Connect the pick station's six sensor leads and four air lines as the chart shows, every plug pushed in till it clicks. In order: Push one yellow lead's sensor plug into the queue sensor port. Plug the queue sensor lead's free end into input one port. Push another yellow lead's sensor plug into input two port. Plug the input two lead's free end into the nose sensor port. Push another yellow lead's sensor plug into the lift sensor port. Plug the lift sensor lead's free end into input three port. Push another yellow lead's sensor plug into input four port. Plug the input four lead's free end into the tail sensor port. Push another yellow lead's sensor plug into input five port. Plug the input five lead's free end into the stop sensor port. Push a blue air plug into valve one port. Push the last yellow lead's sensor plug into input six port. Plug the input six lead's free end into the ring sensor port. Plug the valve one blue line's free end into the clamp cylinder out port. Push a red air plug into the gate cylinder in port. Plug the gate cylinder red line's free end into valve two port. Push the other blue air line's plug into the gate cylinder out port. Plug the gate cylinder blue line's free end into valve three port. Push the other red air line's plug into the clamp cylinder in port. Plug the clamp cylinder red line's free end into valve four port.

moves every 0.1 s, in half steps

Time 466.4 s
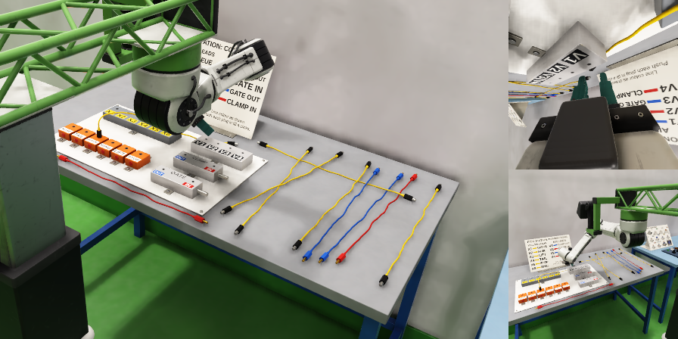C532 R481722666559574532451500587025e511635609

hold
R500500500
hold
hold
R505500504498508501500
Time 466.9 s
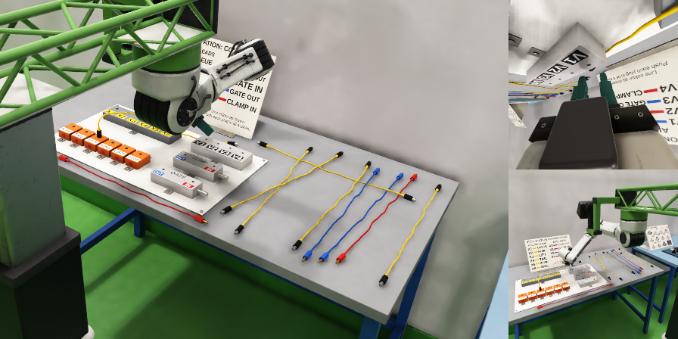C532 R481722666559574532452500588025e511635609

R515504510499516503500
R529508518499530505500
R540512525497544506500e483516507
R550518531498550508500
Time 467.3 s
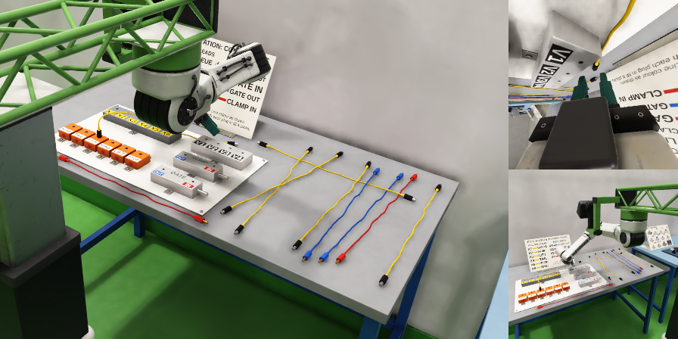C532 R488724671562577515476500597025e509638610

R555526530498548508500
R554536522499536505500
R543538514500522504500
R531538505501510502500
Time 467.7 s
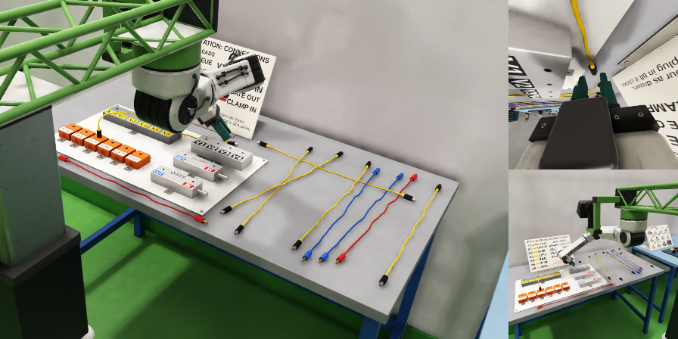C532 R499732675560580500499501600025e506646611

R519532501
R509522499
R504512502
R502504511
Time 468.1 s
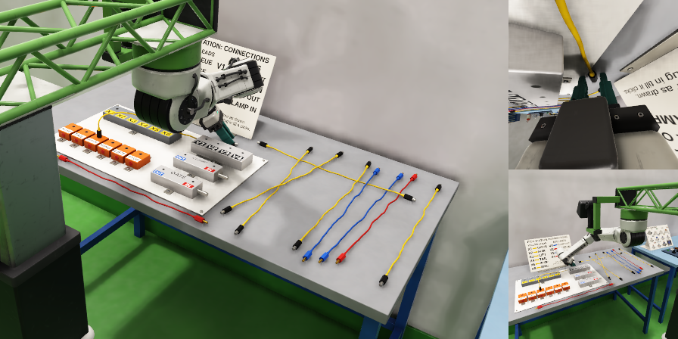C532 R501736675560580500499501600026e506649610

R499500519
R500502523
R499502519
R500504512
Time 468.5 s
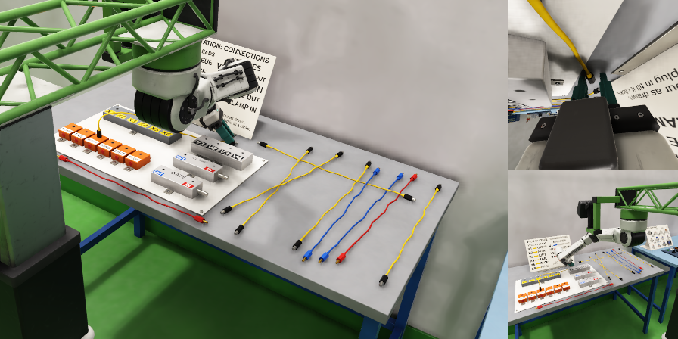C532 R501736679560580500499501600025e502651612

R500506504
hold
hold
R500500500
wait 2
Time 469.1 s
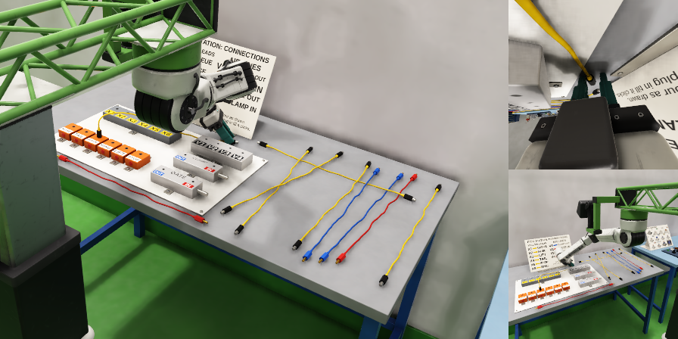C532 R501737680560580500499500600025e501652612

R500500500500500500474
hold
hold
hold
hold
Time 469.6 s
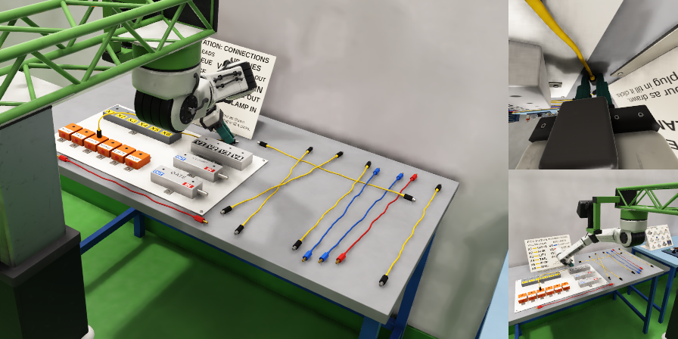C532 R501737680560580500499500600015e501652612

hold
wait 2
R497490499
R496482500e503482501
R489470502500502504500e505474501
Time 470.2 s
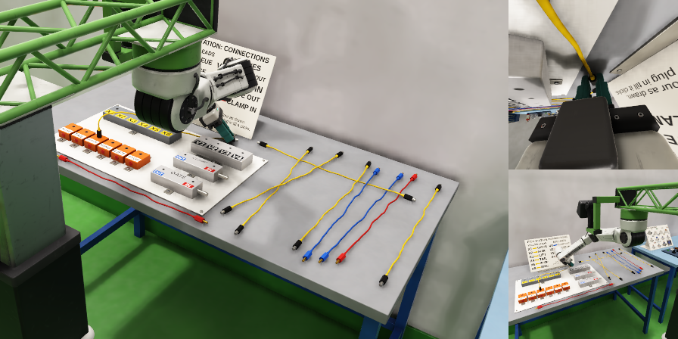C532 R500735680560580500499500600014e502650612

R478460501500502512500e509470504
R458456504500506523500
R440458508501508537500
R420466514501512550500
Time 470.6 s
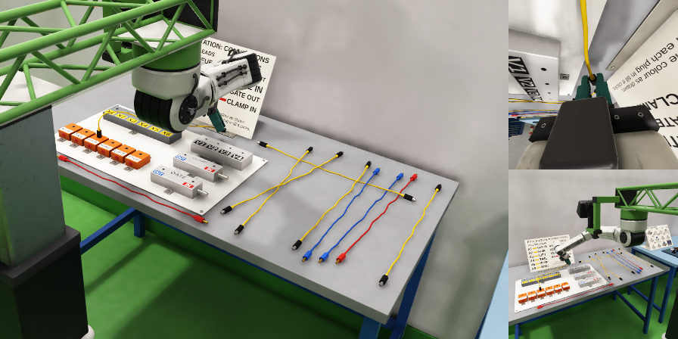C532 R490726681542591498504500600014e504645612

R403478520504514562500
R395488531507518568500e508512493
R394494544508520569500
R391498559513524569500
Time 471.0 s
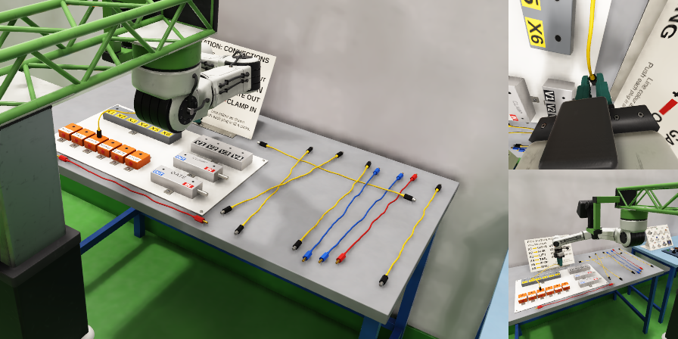C532 R467724689495600500517500598014e505647611

R390504569516526567500
R392504577518528563500e460546507
R393502579519528561500e452542509
R392494568521526552500e459542505
